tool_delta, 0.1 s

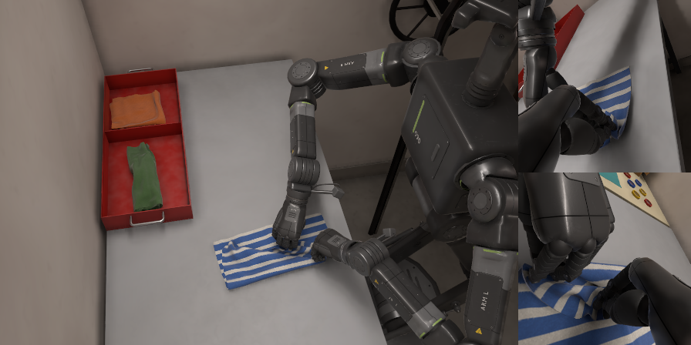R 97 1216 701, -1 100 -3, -34 -3 -94, 0, tips 12 58 119, 21 46 124, 4 41 121, -13 47 121, -27 49 109. L 192 1212 670, -8 99 10, 61 12 -78, 0, tips 14 -52 121, 23 -55 127, 2 -52 127, -13 -47 121, -28 -49 109. Base. Camera 1234, 0 79 62, 100 0 0

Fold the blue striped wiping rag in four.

R500498488499500503500t508524484i497481490m501497498r500500500l500501500 L500500500500500500500t506470480i495529486m503514492l500500500 B500500500
